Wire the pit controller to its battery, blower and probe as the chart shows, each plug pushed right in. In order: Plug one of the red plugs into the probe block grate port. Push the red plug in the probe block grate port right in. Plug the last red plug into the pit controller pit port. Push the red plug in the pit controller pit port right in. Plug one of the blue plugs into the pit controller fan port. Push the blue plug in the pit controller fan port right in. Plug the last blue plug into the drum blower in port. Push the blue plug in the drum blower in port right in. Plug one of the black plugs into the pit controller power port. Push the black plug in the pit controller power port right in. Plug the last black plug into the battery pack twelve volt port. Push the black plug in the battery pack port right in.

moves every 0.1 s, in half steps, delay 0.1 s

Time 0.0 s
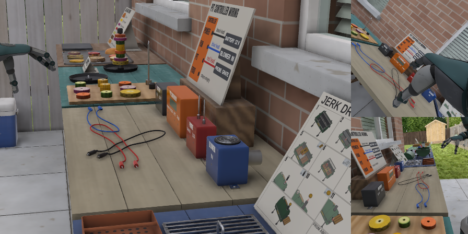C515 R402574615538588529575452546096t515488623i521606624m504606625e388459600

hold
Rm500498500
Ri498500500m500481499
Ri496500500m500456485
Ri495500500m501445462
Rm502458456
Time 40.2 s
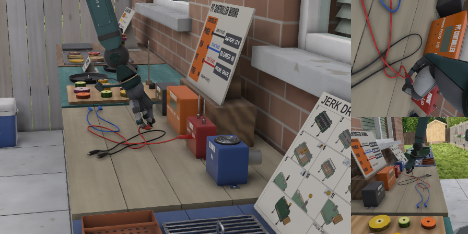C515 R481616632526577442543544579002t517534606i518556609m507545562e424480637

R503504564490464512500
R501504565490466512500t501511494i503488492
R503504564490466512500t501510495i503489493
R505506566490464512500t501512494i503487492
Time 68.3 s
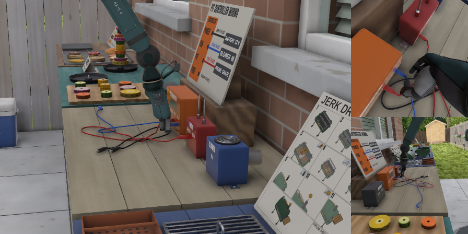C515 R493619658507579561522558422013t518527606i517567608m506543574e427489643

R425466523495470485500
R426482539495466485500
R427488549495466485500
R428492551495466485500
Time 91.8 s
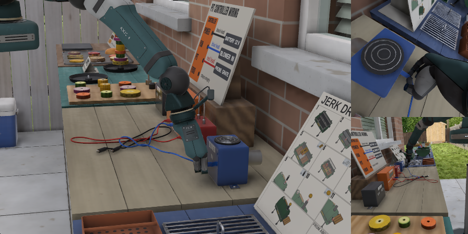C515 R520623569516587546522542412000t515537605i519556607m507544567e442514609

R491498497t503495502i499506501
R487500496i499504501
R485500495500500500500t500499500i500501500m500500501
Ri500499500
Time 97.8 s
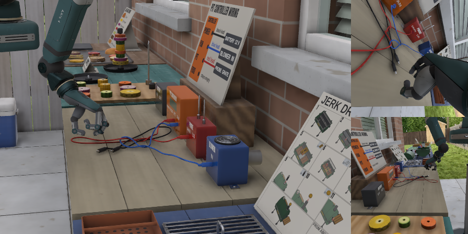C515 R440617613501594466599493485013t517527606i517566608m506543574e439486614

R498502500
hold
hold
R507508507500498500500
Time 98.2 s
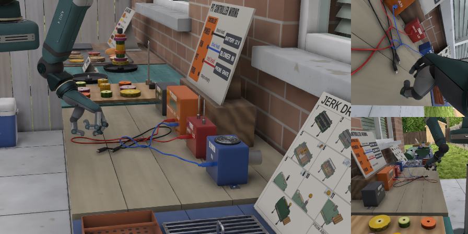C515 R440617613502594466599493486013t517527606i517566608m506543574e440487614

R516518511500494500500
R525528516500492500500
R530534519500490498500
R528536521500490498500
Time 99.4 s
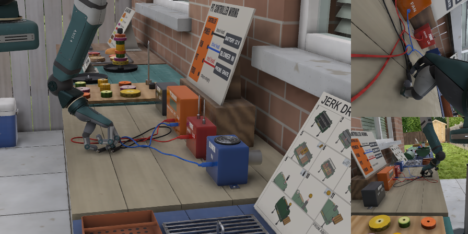C515 R448630619507594467600491496013t517527606i517566607m506543574e447500620

R500508498
hold
Ri500501501
hold
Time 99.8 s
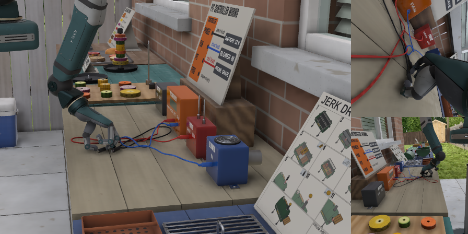C515 R448630619507594467600491496013t517527606i517566607m506543574e447500620

Ri500501502
hold
Rt500505500i500497501
Ri500495500
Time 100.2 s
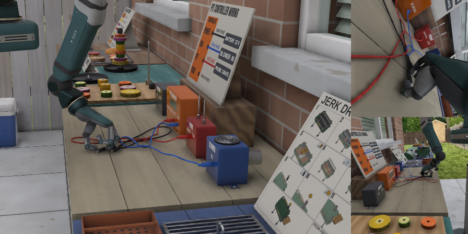C515 R448630619507594467600491496012t517527606i517565608m506543574e447500620

hold
Rt500502500i500496500
Ri501495500
Rt500501501
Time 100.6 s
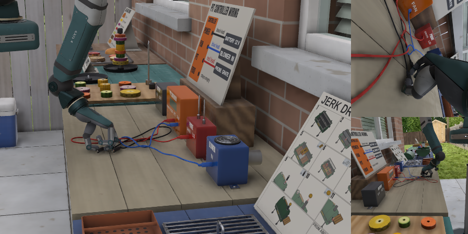C515 R448631619506594467600492496005t517533606i518560608m506543574e447500620

Rt500500501i500499500
Rt501505498i501495497m500500499
Rt501512494i502488493m500500497
Rt503518490i504483489
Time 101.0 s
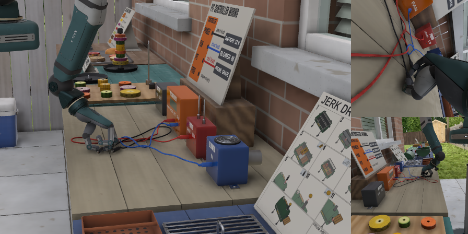C515 R448631619505594467600493496002t518534605i519557607m506543574e447500620

Ri503485490m500500497
Rt503519489i504483490m500500497
Rt502518491i503484491m500500497
Rt502517490m500500497
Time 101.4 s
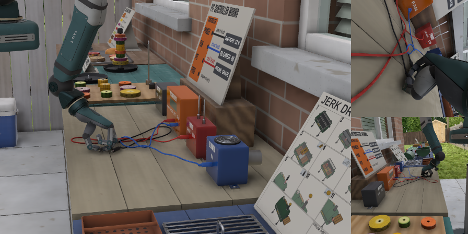C515 R448631619505594467600493496000t518536605i519556607m506543569e447500620

Rt502515491i503486491m500500497
Rt502517490i503484490m500500497
Rt502518489i503483489m500500497
R500496498t503518489m500500497
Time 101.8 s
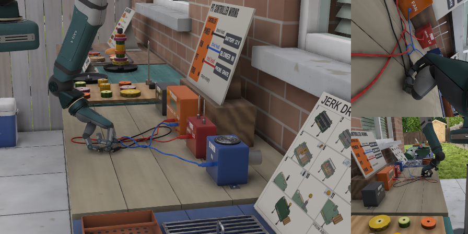C515 R448631619506594467600493496000t518536605i519556607m507543566e447500620

R500488498m500501498
R503476504498494502500t503517490i503484489
R506464513497488507500t502513493i502487492m500501498
R512456522494480511500t502509496i502491495m500501498
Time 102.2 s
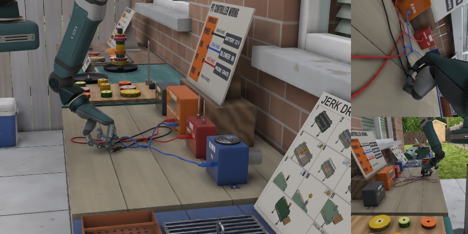C515 R449627619505594466600494498000t517536605i519556607m507544563e446497621

R515454528491474516500t502507497i501492496
R516458534491470518500m500501500
R517464538491468518500t502508496
R519474541491466516500m500500501
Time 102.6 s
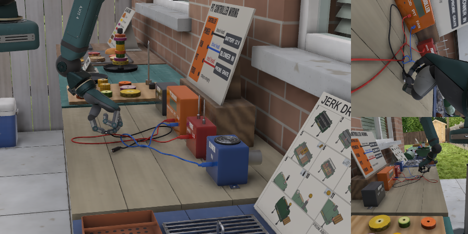C515 R452618625502592461598506518001t518535606i519556608m506545562e445483628

R520484545492468514500
R521492549492468514500
R521496549492466514500
R523500551492466512500
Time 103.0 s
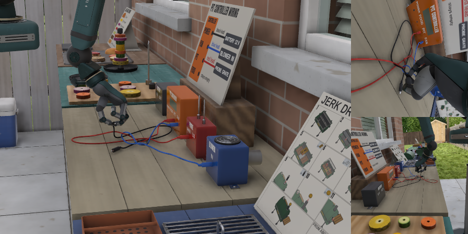C515 R456615634503589455589518541000t518535606i519556608m506545562e444474639

R523502553492466512500
R521502553492466512500
R521504553492466512500
R521504553492468512500
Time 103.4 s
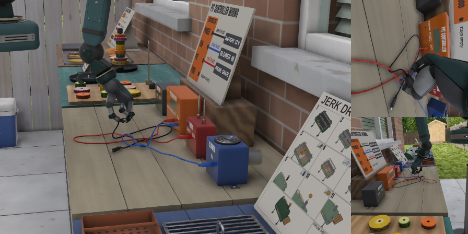C515 R461615644507587450574529561000t518535606i519556608m506545562e444472649

R522504555492466512500
R520504555492466512500
R522504557492466510500
R522502557492466510500
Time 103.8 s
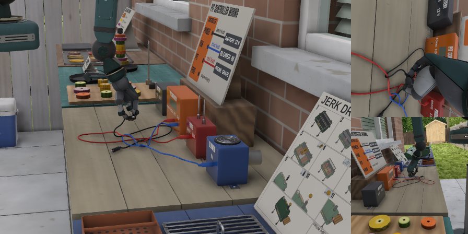C515 R466616655513584447554539575000t518535606i519556608m506545562e444471658

R522504557492466512500t502509495
R522504557492466510500
R522504557492466510500
R522504557492466510500t502511494i502490494
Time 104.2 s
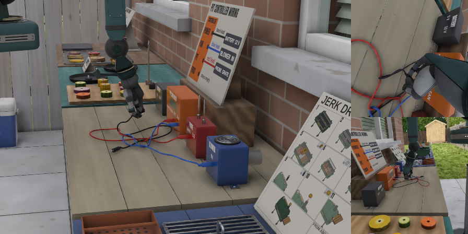C515 R471617667521581446530547583000t518535606i519556608m506545562e443471667

R522504559492466510500t502513492i502488492
R522506559492466512500t503515491i503486491
R527506560492466512500t503517490i501484489
R531510560492468510500t504518489i503483488
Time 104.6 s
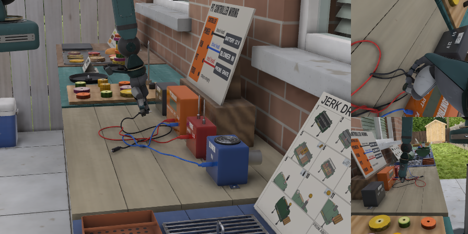C515 R476618679528580446505555584000t517536605i519556608m506545562e443473676

R533516559493472507500i504483489
R531516551495476507500
R527516540495482505500
R519512527498488502500
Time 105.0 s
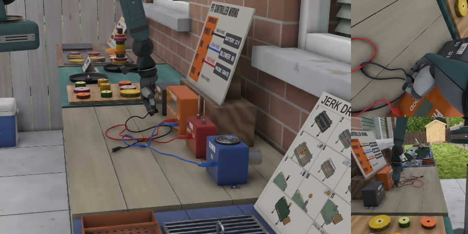C515 R484621690534579449485558580000t518536605i519556607m506545562e443479683

R513506516498494500500
R506504509500498500500t503517490i504484489
Rt502513493i503488492m500500499
Rt502509496i502491495
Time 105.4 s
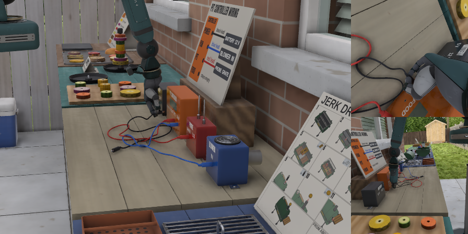C515 R486622693535579449481559579000t518536605i519556608m506545562e444482685

Rt501507496i501493496
hold
Rm500500501
R502498500500498500500
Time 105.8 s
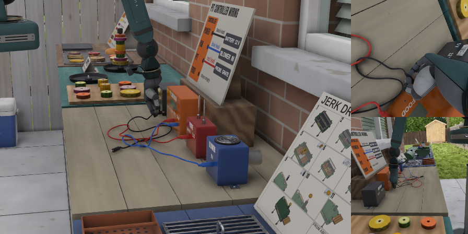C515 R486622693535579449481559579000t518535605i519556608m507545562e444483685

R509498503500496500500
R517500505498494500500
R519500505500494500500
R517500503
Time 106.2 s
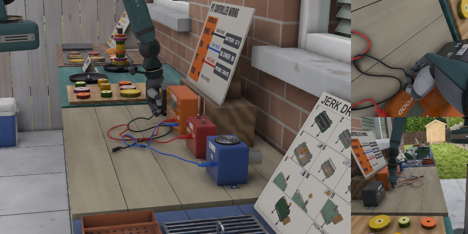C515 R489622694537578450479559577000t518535605i519556608m507545562e444483685

R511500502500500500500
R513500504t501510496i502491495
R515500503t501512494i502489493
R515498504t501514493i503487492
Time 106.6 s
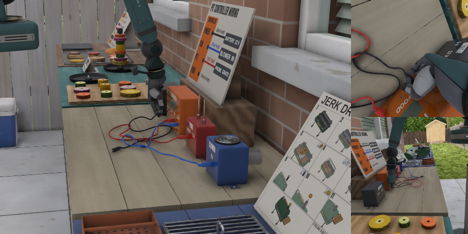C515 R490622694537578450478560577000t520536605i519556607m507545562e444484685

R515498505t500515491i501485490
Rt500517490i500484489
R515498505t500517490i503483489
hold
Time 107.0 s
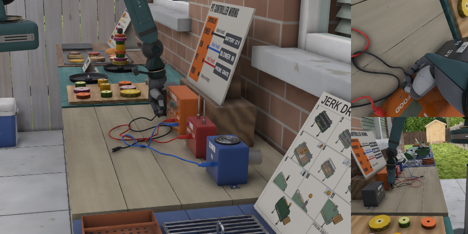C515 R490623694537578450478560577000t521536605i519556607m507545562e444485685

hold
R509494503
R504492501
R504492501
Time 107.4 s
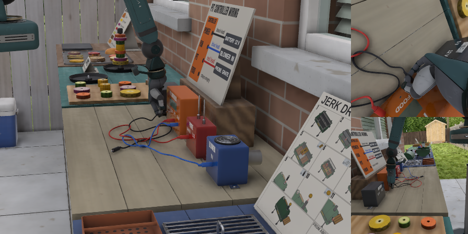C515 R490622694537578450478560577000t522537605i519556607m507545562e444485685

R504494501
R504494501
R506494501
R506498501t499517489
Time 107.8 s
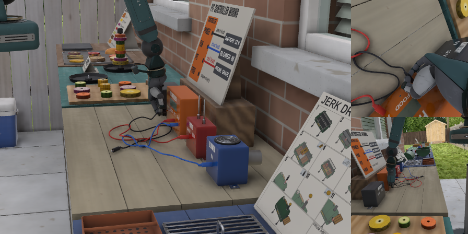C515 R490621694537578450478560577000t521537605i519556607m507545562e444483685

R507504503
R507506503
R507506503
R507504503
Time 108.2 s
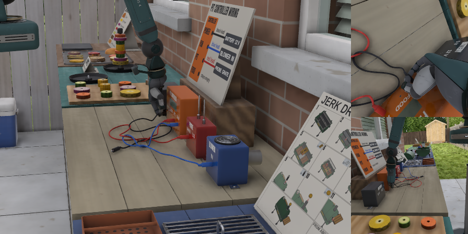C515 R491622694537578450478560577000t522536605i519556607m507545562e444484685

hold
R507502503
hold
Rt497517489i504483488
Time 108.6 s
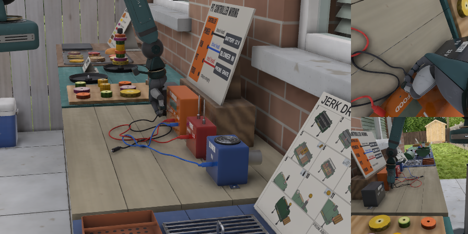C515 R491622694537578450479560577000t522537605i519556607m507545562e444485685

hold
hold
R509498505
R513498506
R515498505
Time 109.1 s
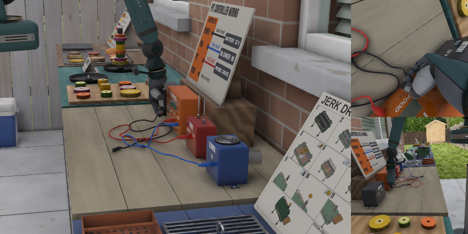C515 R491622694537578450478560577000t522537605i519556607m507545562e444485685

R515496505
R517496505
R519496505
hold
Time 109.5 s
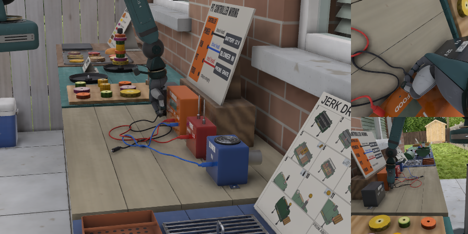C515 R491623694537578450478560577000t523537605i519556607m507545562e445485685

Rt498517489
hold
hold
hold
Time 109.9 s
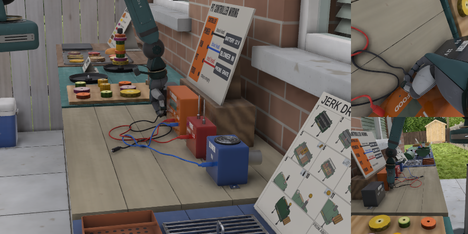C515 R492623694537578450478560577000t524537605i519556607m507545562e445485685

hold
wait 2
R511494506t496515491i503484490
R507494505t496513492i503486491
Rt496511493i503487492
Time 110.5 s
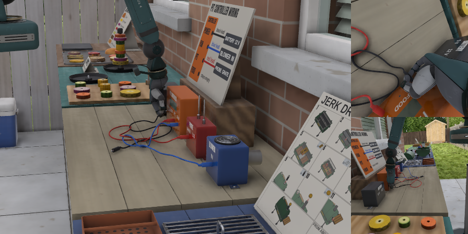C515 R491622694537578450478560577000t524537605i519556607m507545562e445485685

Rt496510494i502488493
Rt495509495i502489494
Ri502490494
Rt495509495
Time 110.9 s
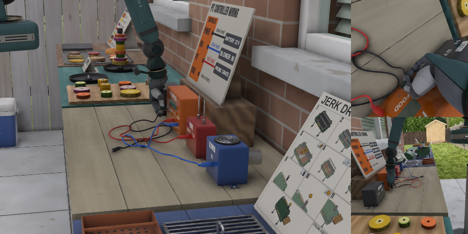C515 R491622695537578450478560577000t524536605i519556608m507545562e445485685

Rt496508495i501490494
Ri502491494
Rt496510494i502489493
Rt497516490i503484489m500500501
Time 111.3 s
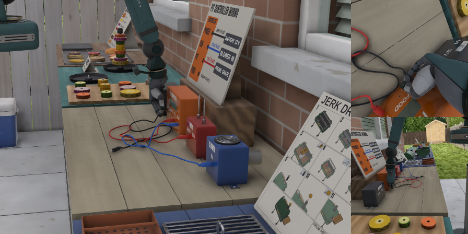C515 R491622694537578450478560577000t523536605i519556608m507545562e445485685

R509498505t498518490i503483488
R511500504
R513498506t498517490
R515496503
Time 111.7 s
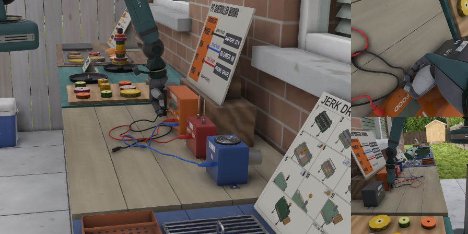C515 R491622695537578450478560577000t523537605i519556607m506545563e445485685

R515496504
R515496505
hold
hold
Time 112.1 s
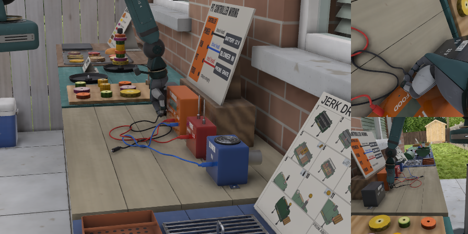C515 R492622695537578450478560577000t524537605i519556608m506545563e445485685

hold
R507498503500500500500t498509495i502490494
R502498500t500499500i500499500
R502500500t500498500i500502500
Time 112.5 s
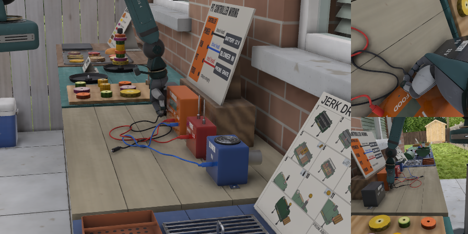C515 R492622695538578450478560577000t525537605i519556608m506545563e445485685

R500500500t500496500i500503500
R492498499
R483498497t500499500
R481498495t497500501i499502500m500499504
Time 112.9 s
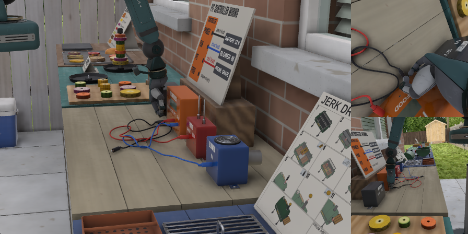C515 R491622694537578450478560577004t525533605i518559608m506545563e444485685

R481498495500502500500t495500501m500498507
Rt495499501i500502500m500498508
R496500499t496499500i500501500m500500506
Rm500500502
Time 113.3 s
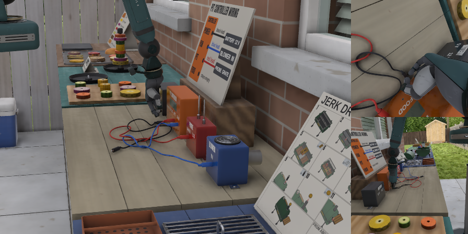C515 R488622694537578450479559578004t520533606i518561608m507543571e444483685

Rm500500502
Rt499495501i499505500m500500502
hold
Rt499496500
hold
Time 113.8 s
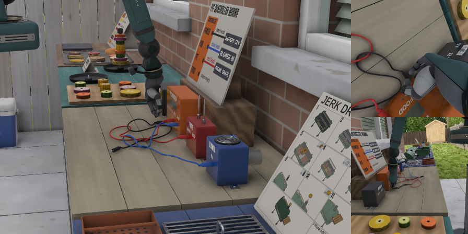C515 R488622694537578450479559578010t518529607i517565608m507543574e444483685

R498498500
R490492504500498500500
R483486505502498498500
R476480502505504491500
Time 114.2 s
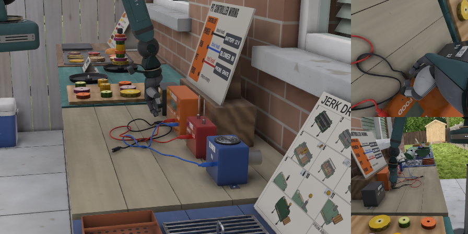C515 R487621694538578450478559577012t517528606i517566608m507543574e443482685

R471478497511510482500
R474478492514514477500
R478482490516516477500
R484488489516518477500
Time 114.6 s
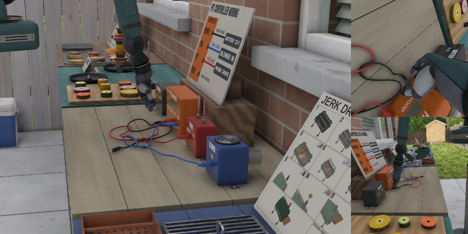C515 R481616694544577454493555583012t517528606i517566608m507543574e440475685

R488490490518518477500
R495494493518516477500
R499500496518516477500
R506506497520516476500
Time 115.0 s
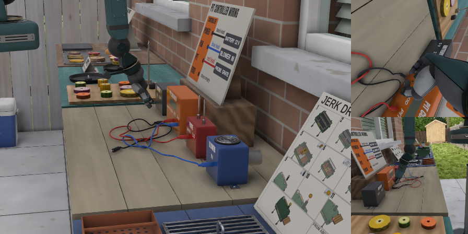C515 R480614692552574458512543590012t517528606i517566608m507543574e440474684

R508510501520514476500
R513514504520514476500
R515516503522514476500
R517516503522512476500
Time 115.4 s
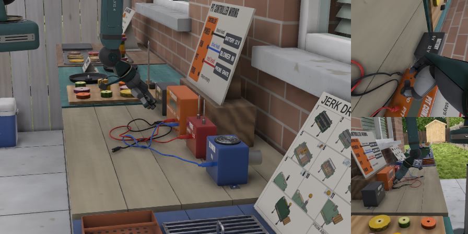C515 R482617692560571463529525593012t517528606i517566608m507543574e443480684

R517516505523512478500
R515514503519510480500
R511512502516506485500
R507506503510504490500
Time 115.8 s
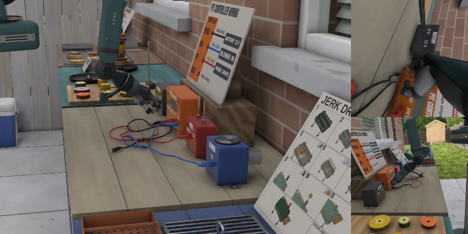C515 R486620693567567468539505592012t517528606i517567608m507543574e447491685

R504504501505502493500
hold
R500502500502500498500
hold
